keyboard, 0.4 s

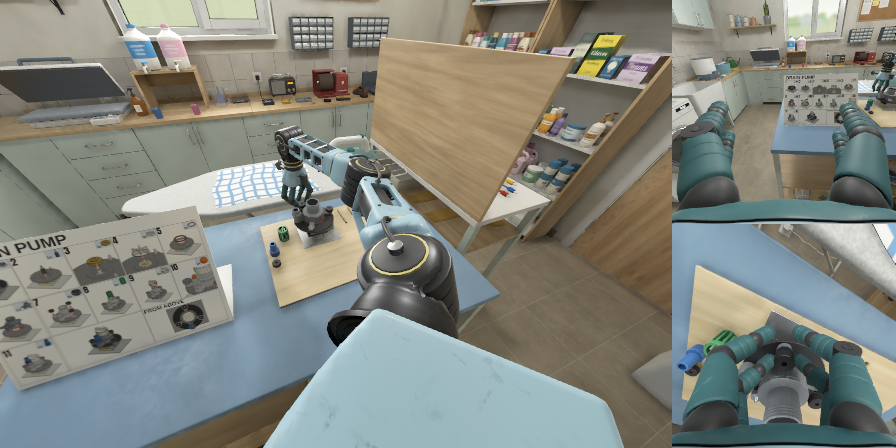R -133 476 643, 0 100 -1, 65 1 76, 17, tips 18 -17 131, 19 16 131, -19 18 131, -19 -17 131. L -439 221 -281, -44 7 89, 90 6 44, 112, tips 19 66 131, 19 -66 131, -19 -66 131, -19 66 131. Base. Head -65 42. Camera 1422, 0 67 74, 100 0 0

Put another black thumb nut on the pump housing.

R> d7 w4 e25 middle 0 -1 0
